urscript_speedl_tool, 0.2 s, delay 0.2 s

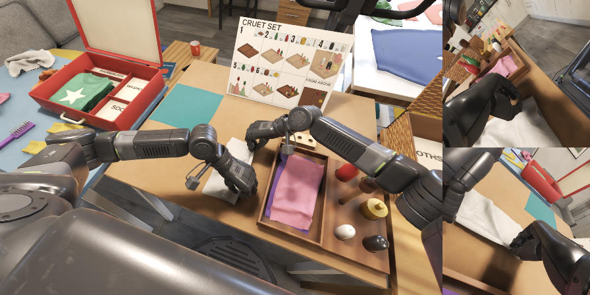R 109 582 380, -5 100 2, -93 -6 37, 0, tips 14 42 125, 22 52 126, 3 50 127, -13 47 122, -28 49 109. L 47 578 213, 4 100 -2, -91 4 41, 9, tips 16 -37 122, 21 -59 124, 4 -63 125, -12 -65 122, -28 -67 110. Base. Head 20 54. Camera 609, -1 84 55, 100 1 0

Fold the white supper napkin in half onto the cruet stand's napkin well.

speedl(in_tool([0.000, 0.000, 0.000, 0.00, 0.00, 0.00]), a=5) # right
rq_move(255) # right
set_thumb([0.000, 0.000, 0.000]) # right
set_index([0.000, 0.000, 0.000]) # right
set_middle([0.000, 0.000, 0.000]) # right
set_ring([0.000, 0.000, 0.000]) # right
set_little([0.000, 0.000, 0.000]) # right
speedl(in_tool([0.002, 0.001, 0.027, -0.05, -0.01, 0.09]), a=5) # left
rq_move(188) # left
set_thumb([0.000, 0.000, 0.000]) # left
set_index([0.000, 0.000, 0.000]) # left
set_middle([0.000, 0.000, 0.000]) # left
set_ring([0.000, 0.000, 0.000]) # left
set_little([0.000, 0.000, 0.000]) # left
set_base([0.000, 0.000, 0.00])
set_head([0.00, 0.00])
